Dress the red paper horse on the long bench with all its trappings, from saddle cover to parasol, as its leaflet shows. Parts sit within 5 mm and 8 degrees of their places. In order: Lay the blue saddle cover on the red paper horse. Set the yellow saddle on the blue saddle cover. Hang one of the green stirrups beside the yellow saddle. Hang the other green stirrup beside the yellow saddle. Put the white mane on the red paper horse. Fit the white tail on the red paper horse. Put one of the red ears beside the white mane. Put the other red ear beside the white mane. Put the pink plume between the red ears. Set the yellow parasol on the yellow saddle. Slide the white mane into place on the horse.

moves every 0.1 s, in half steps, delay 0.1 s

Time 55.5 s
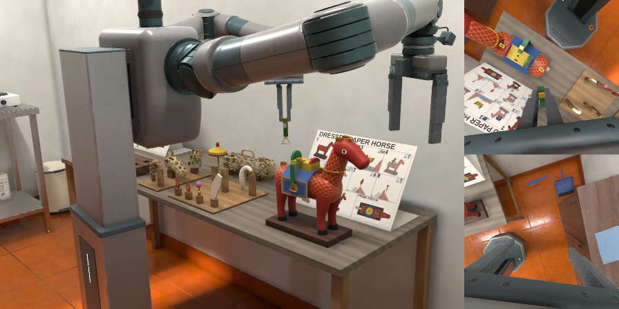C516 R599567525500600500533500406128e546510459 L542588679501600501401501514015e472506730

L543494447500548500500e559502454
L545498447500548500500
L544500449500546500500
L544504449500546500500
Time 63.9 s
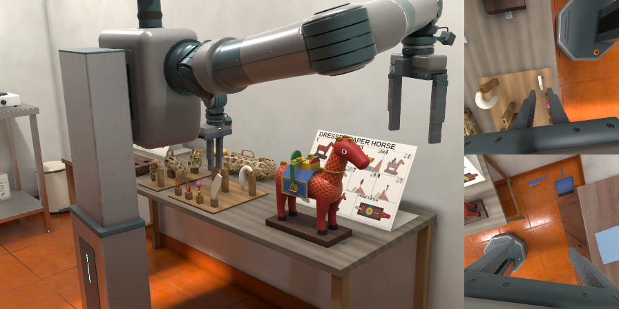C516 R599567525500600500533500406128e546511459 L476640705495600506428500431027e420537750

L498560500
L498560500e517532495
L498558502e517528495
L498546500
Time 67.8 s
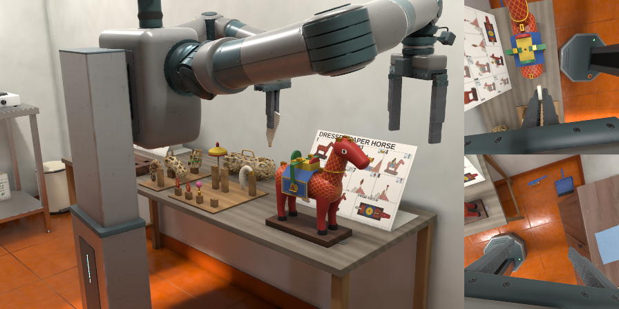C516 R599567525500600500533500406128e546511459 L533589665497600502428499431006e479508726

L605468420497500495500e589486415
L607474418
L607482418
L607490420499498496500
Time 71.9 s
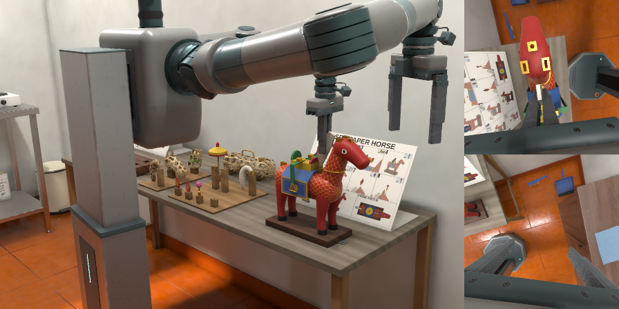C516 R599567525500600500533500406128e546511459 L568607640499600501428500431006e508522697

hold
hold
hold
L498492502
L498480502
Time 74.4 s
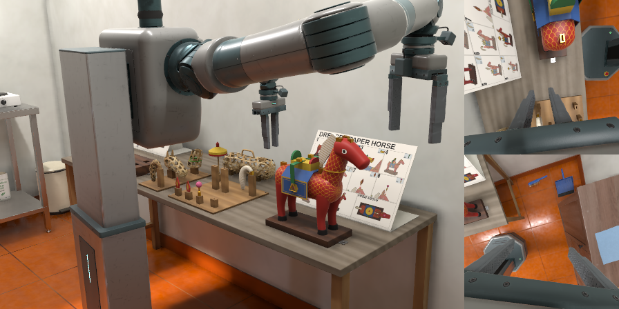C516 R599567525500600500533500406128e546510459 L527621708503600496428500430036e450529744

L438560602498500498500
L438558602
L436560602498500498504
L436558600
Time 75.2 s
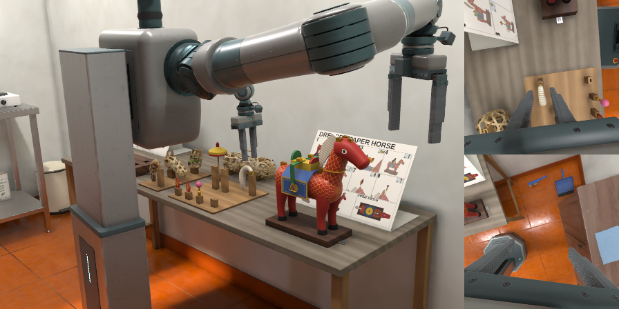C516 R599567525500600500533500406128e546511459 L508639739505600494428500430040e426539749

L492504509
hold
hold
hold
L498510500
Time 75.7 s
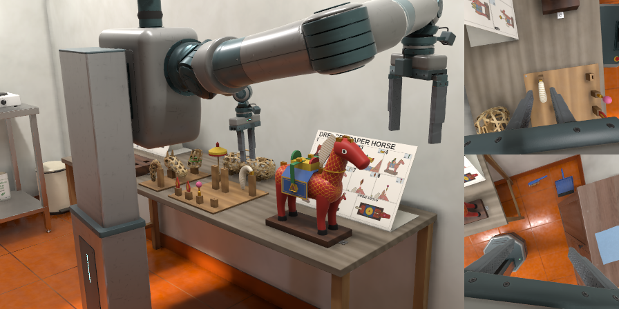C516 R599567525500600500533500406128e546510459 L508640740505600494428500430040e426539749

L498524498
L498542498
L498554498
L498552500
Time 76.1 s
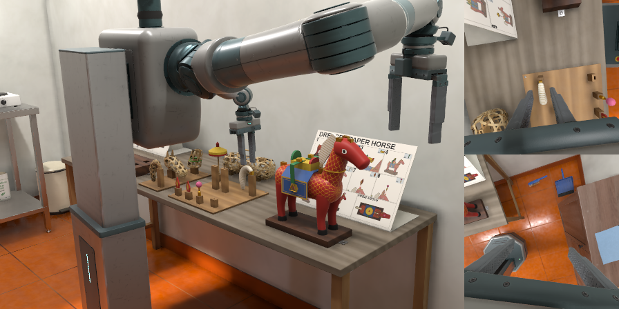C516 R599567525500600500533500406128e546511459 L508646740505600494428500430040e427542748

L498542500
L498524500
hold
hold
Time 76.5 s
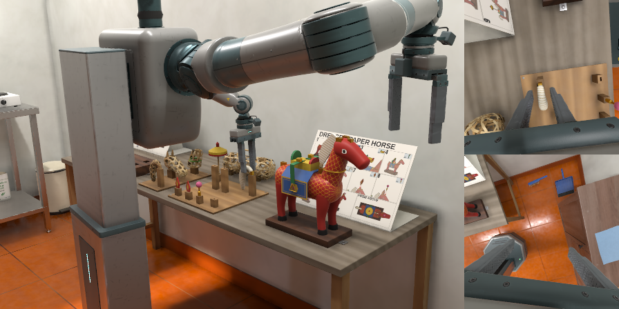C516 R599567525500600500533500406128e546510459 L508651740505600494428500430040e428545748

L498500500500500498478
hold
hold
hold
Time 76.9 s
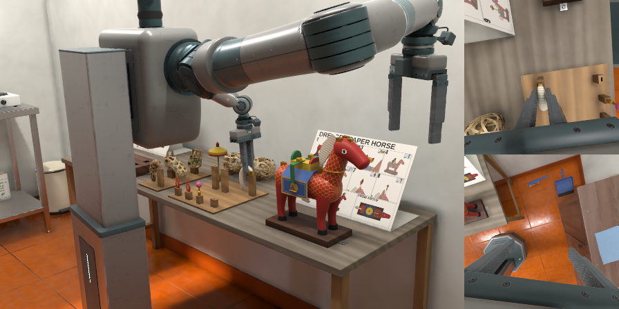C516 R599567525500600500533500406128e546510459 L508651739506600494428500430019e428545748

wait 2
L498486502
L498466500
L501432496e495464505
L502404488e493446507
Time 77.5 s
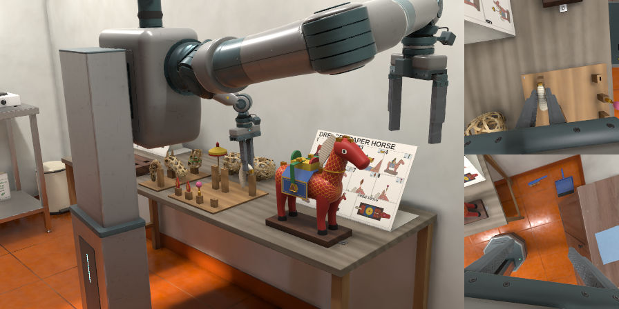C516 R599567525500600500533500406128e546510459 L508647740506600494428500430019e427542748

L506386477502500500500
L511382461502500502500
L522398435
L533420413501500504500
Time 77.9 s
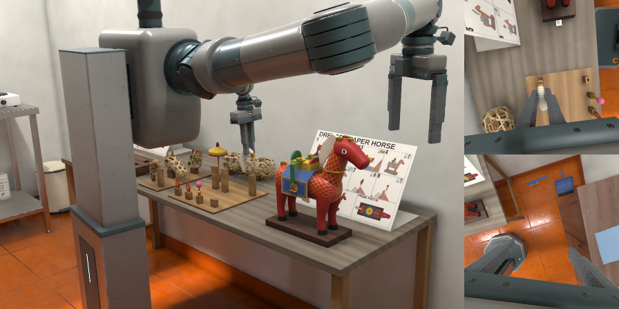C516 R599567525500600500533500406128e546511459 L510630735506600495428501430019e426535749

L540436398
L543444392501500504500
L543444390502500502500e583468481
Re504506501 L541444390502500502500
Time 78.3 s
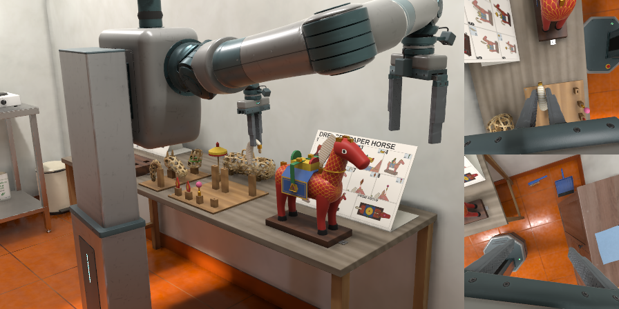C516 R599567525500600500533500406128e546511459 L518617716504600497428500430019e439528747

L541444390502502502500
L541446390502500502500
L541452388502500502500
L541458388502500502500
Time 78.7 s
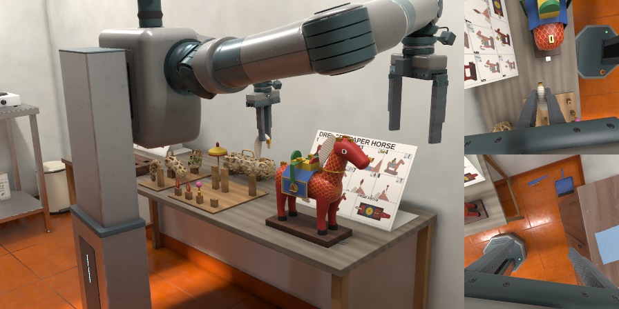C516 R599567525500600500533500406128e546511459 L525609699502600498428500430019e450523744

L544470386502500502500
L543486388502502502500
L533514409502500502500
L522536435502500502500
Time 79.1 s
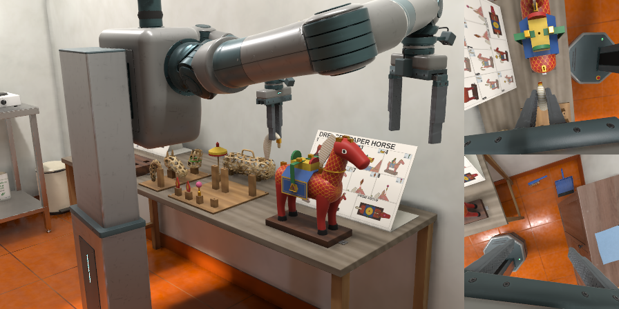C516 R600567525500600500533500406128e546511459 L534605678500600500428500431019e471520734

L511548465e539526477
L503544486
L499528496
L496512499
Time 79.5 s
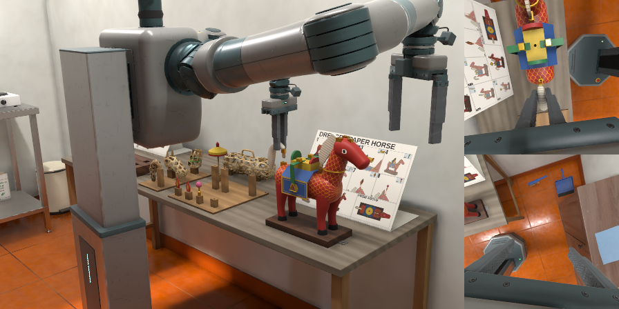C516 R599567525500600500533500406128e546511459 L535612674499600500428500430019e476523731

hold
hold
hold
hold
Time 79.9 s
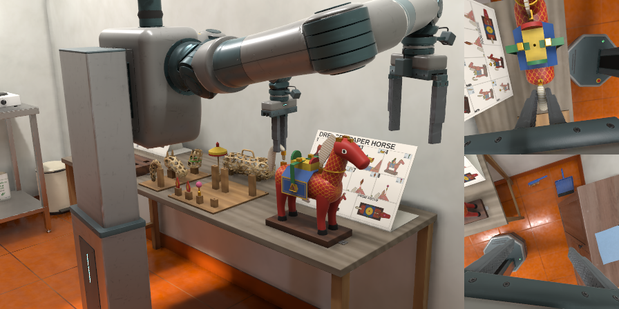C516 R599567525500600500533500406128e546510459 L535613674500600500428500430019e476524731

hold
L498500500
L498502500502500500500
L498504500
L496508499
L496510499
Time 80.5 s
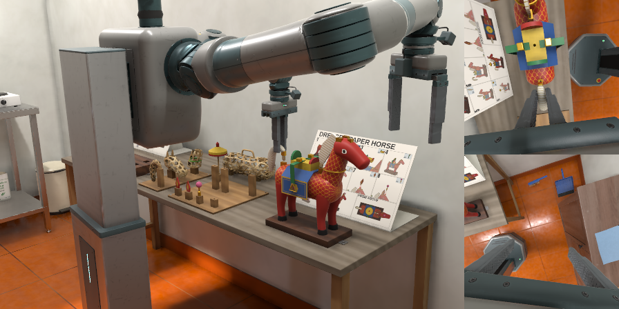C516 R599567525500600500533500406128e546510459 L535614673499600501428500430019e477525730

L496510501
L498510502
L498510502
L498510500
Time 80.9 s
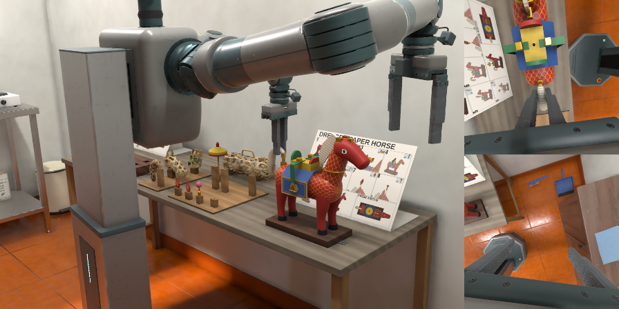C516 R599567525500600500533500406128e546510459 L535616673499600501428500430019e477526730

L498510500
L498510502
L498512502
L496512501
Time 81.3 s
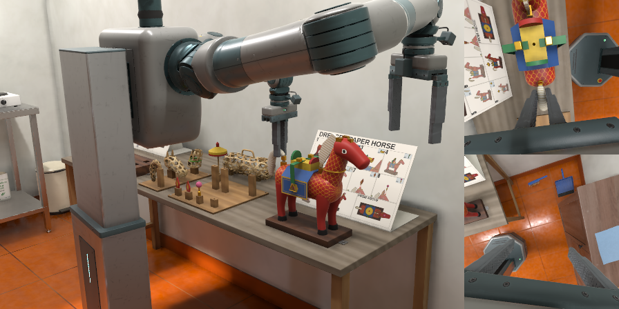C516 R599567525500600500533500406128e546510459 L535618673499600501428500430019e477528730

L496510499
L498506500
L498502500
hold
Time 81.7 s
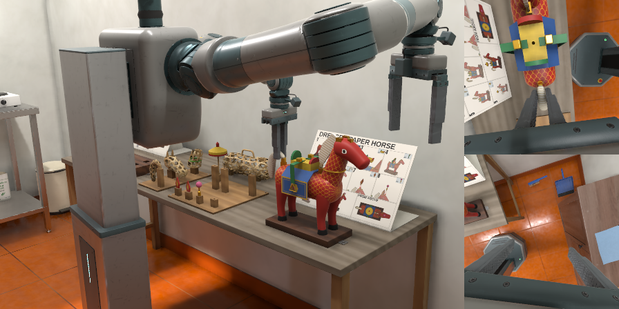C516 R599567525500600500533500406128e546510459 L535620673499600501428500430019e477528730

hold
L498500500500500500514
hold
hold
hold
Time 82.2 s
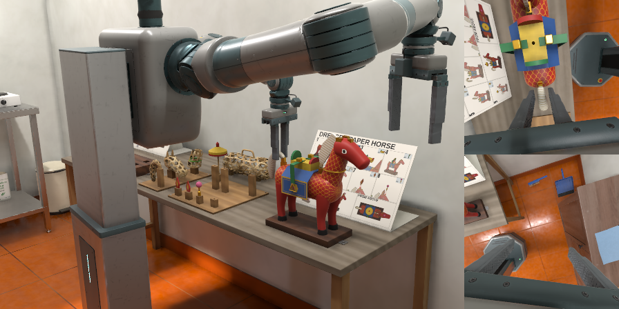C516 R599567525500600500533500406128e546511459 L535620673499600501428500430033e478529730

L498490502
L498472502
L488450508
L470428519
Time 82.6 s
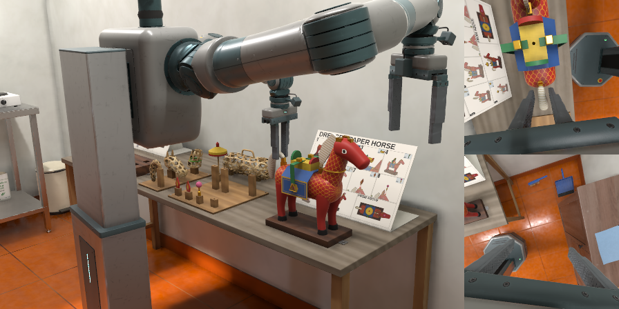C516 R599567525500600500533500406128e546510459 L535619674499600501428500430033e477528730

L442432538e440456536
L414454557e411468552
L395488574498502500497e389486559
L385510580
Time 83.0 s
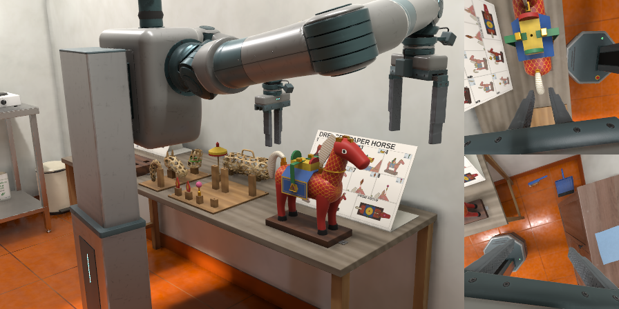C516 R599567525500600500533500406128e546510459 L526608680500600501428501430033e463520738

L386526578
L388538577
L390546575
L392552575e372528531
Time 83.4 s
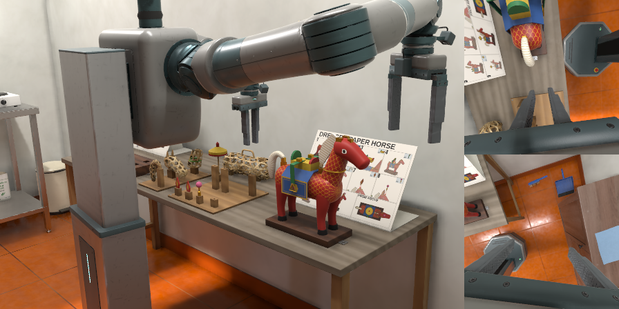C516 R599567525500600500533500406128e546511459 L509612692500600500428500431030e446523745

L391554573500498500497e370530522
L393556573e369526516
L393556573
L392556575
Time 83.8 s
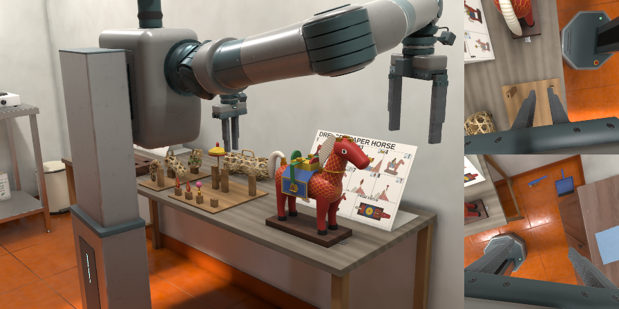C516 R599567525500600500533500406128e546511459 L490621705501600500428500431027e422528750

L392556575
L392556575
L393554573502500500497
L391556573e384508476
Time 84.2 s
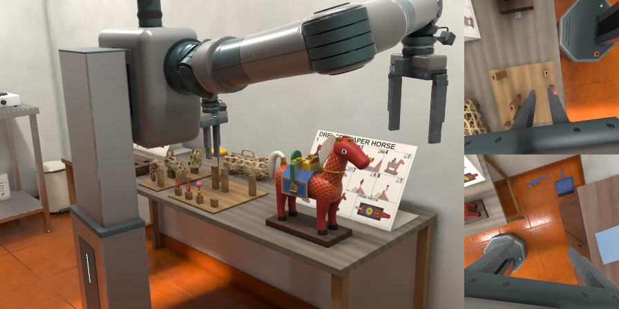C516 R599567525500600500533500406128e546511459 L470632719500600500428500430027e393533748

L393554573
L393554573500500500500
L395554572
L395554572
